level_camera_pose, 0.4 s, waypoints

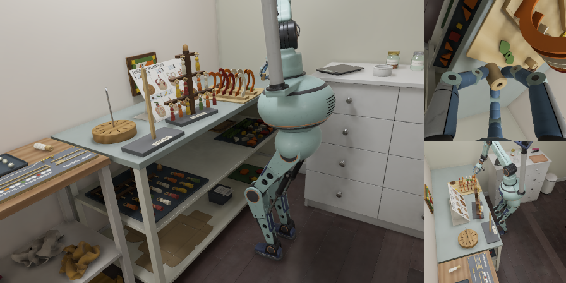R 292 422 1943, -48 84 25, -74 -54 40, 25, tips 0 -21 146, 17 9 146, -19 10 146. Base. Camera 1283, -3 40 92, 100 7 0
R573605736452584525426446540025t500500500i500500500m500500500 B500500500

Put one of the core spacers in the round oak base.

R575583733452584525426446540011t500510496i487495495m514493494
